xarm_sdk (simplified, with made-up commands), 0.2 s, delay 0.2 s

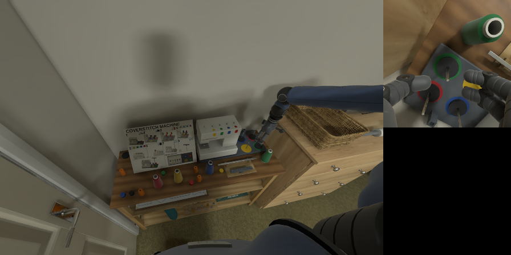R 660 -647 101, 1 1 -100, -48 88 0, 50, tips 0 -37 161, 15 35 161, -15 35 161. Base. Camera 135 -28 879, 69 -15 -71, -22 -98 -1
arm.set_servo_cartesian([660.5, -646.8, 101.2, 179.8, 0.7, -151.3])
arm.set_gripper_position(279)
arm.move_thumb(0.0, -37.2, 160.6)
arm.move_index(15.2, 35.2, 161.3)
arm.move_middle(-15.2, 35.3, 161.5)
base.move(0.0, 0.0, 0.0)

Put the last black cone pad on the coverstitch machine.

arm.set_servo_cartesian([658.5, -619.8, 215.8, 180.1, -0.2, -149.7])
arm.set_gripper_position(281)
arm.move_thumb(0.0, -37.7, 160.5)
arm.move_index(15.2, 35.5, 161.4)
arm.move_middle(-15.2, 35.6, 161.6)
